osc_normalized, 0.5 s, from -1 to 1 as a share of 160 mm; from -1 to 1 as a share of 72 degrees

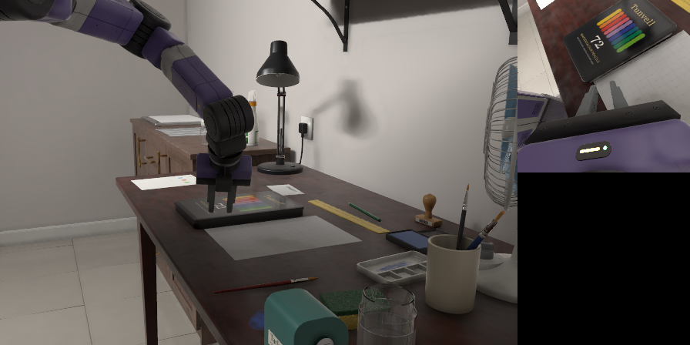R 474 391 71, -32 51 -80, 88 47 -6, 28. Camera 963 -589 375, -37 91 -21, 93 38 0

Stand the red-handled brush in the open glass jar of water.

[0.466, -0.653, -0.017, -0.102, -0.038, -0.483, 0.48]
